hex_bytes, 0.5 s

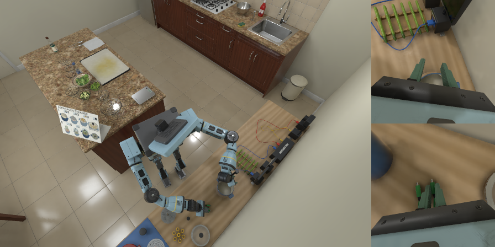R 149 1627 167, 63 77 -6, -8 -1 -100, 11. L 368 1493 376, 56 82 12, 23 -1 -97, 40. Base. Camera 1643, -2 85 52, 100 2 0

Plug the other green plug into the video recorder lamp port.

8A68AE41B7A2804865FFF7118757897CE7FE845A22800800800
